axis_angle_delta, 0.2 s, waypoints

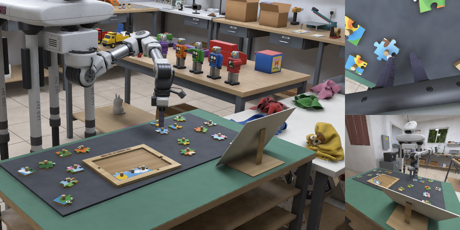R 575 144 67, 1 -1 -100, 66 -75 1, 30. Base. Camera 1732 -1289 750, -57 75 -33, 78 62 5

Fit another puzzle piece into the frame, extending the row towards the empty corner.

position: -1.5 2.5 -0.3; rotation: 0.00 0.00 1.00 11.0
